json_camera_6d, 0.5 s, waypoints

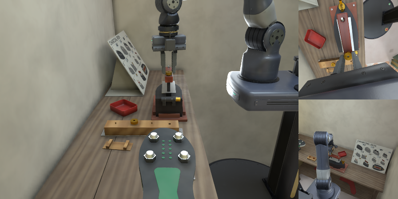R 70 -106 788, 4 91 41, 100 -7 5, 24. Base. Camera 412, -4 -92 -40
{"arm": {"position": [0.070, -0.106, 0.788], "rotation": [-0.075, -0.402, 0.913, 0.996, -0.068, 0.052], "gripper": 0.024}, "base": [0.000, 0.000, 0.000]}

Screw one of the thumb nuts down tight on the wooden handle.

{"arm": {"position": [0.069, -0.106, 0.789], "rotation": [-0.086, -0.401, 0.912, 0.995, -0.072, 0.063], "gripper": 0.036}, "base": [0.000, 0.000, 0.000]}
